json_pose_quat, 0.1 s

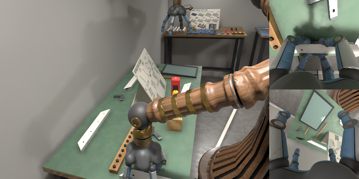R 627 -284 334, 0 0 -100, 0 100 0, 195, tips 0 -110 179, 109 0 179, 0 109 179, -109 0 179. L 347 741 16, 0 -1 -100, -54 -84 1, 50, tips 0 36 177, 34 4 176, -4 -33 176, -34 -4 176. Base. Camera 83 1179 653, 48 -75 -46, -85 -52 -6
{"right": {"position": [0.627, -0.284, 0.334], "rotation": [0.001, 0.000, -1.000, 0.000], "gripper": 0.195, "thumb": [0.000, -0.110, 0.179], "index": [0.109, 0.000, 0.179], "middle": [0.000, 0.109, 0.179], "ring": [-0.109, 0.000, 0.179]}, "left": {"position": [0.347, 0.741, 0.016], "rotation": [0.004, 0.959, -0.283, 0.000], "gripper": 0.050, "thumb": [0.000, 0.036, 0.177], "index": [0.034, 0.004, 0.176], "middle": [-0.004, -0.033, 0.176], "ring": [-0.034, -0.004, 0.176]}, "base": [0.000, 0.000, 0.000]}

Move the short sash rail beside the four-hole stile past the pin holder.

{"left": {"position": [0.348, 0.740, 0.015], "rotation": [0.005, 0.959, -0.284, -0.002], "gripper": 0.034, "thumb": [0.000, 0.027, 0.174], "index": [0.022, -0.005, 0.171], "middle": [0.006, -0.024, 0.172], "ring": [-0.023, 0.006, 0.172]}, "base": [0.000, 0.000, -0.001]}
